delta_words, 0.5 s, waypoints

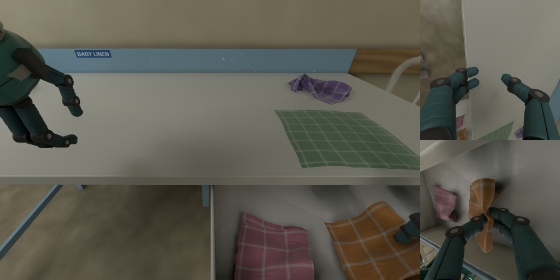R 331 311 169, -45 88 13, 89 46 -1, 0, tips 0 -10 147, 12 5 148, -12 6 147. L -238 157 280, 0 90 43, 0 -43 90, 40, tips 0 29 146, 12 -28 146, -12 -27 146. Base. Head 0 34. Camera 1059, 0 56 83, 100 0 0

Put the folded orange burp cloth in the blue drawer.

R right 33 down 20 away 1 tipright 4t500519491i500483492m500487494 L right 0 close 1t500500499i500501500m500500500 B500500500 E500499
